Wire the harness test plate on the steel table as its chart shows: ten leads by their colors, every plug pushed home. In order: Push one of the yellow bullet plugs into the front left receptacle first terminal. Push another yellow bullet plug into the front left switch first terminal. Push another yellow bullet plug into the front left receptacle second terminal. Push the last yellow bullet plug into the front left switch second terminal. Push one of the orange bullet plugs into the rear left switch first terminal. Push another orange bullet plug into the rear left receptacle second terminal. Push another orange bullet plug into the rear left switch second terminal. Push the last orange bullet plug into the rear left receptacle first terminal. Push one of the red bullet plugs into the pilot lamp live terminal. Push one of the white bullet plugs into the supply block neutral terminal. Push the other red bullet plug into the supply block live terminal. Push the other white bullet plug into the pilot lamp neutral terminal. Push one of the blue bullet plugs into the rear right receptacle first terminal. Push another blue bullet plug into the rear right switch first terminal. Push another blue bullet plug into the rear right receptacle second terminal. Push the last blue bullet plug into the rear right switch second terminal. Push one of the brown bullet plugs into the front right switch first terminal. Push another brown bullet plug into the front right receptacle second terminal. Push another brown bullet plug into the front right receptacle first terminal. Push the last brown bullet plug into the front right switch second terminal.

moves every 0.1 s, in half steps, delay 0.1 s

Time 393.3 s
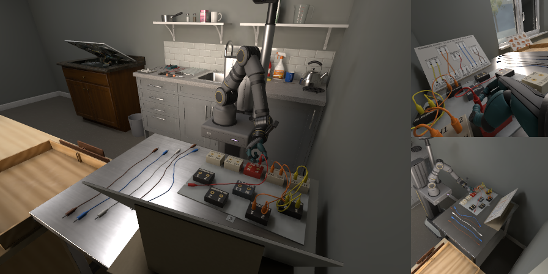C529 R555617406527547416405500470002t515528590i515547591m506538552e550535499

hold
hold
hold
hold
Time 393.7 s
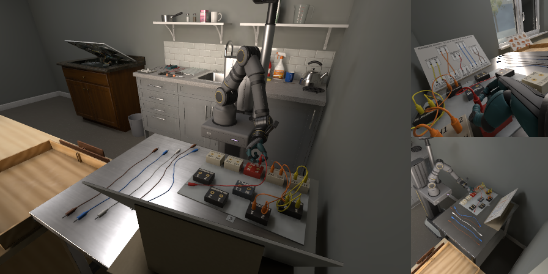C529 R555617406527547416405500470003t515528590i515547591m506538552e550535499

hold
hold
hold
hold
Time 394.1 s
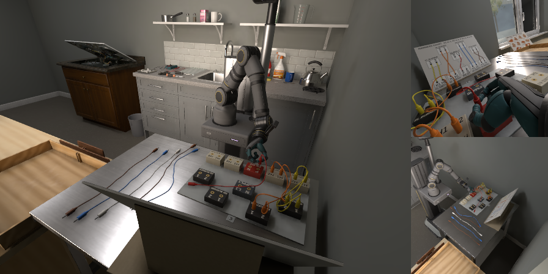C529 R555617406527547416405500470003t515528590i515547591m506538552e550535499

hold
R496506501
R494512502499500498500
R493514500
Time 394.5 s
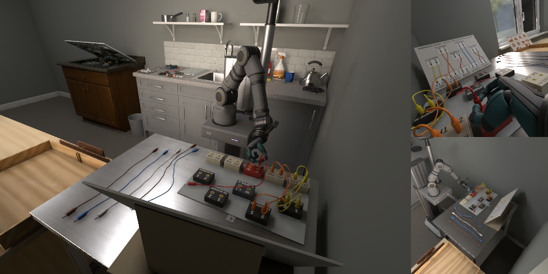C529 R555618406527547416405500470003t515528590i515547591m506538552e550536498

R496514501
R497510500
R497510500
hold
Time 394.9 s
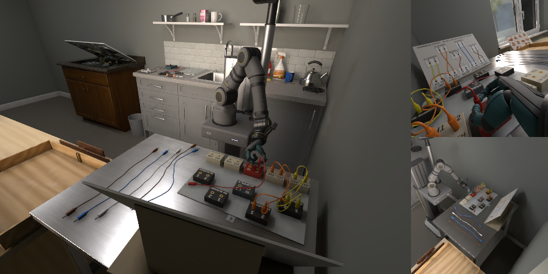C529 R554620406527546416405501470003t515528590i515547591m506538552e551537497

hold
Rt500507497i502492495
Rt500509497i502491495
Rt500511496i502490494
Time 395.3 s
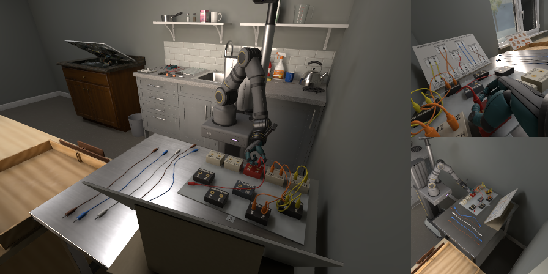C529 R554620406527546416405501470002t516528590i516547591m506538552e551537497

Rt500512494i501489493
Rt500513493i501487492
Rt500514493i502487491
hold
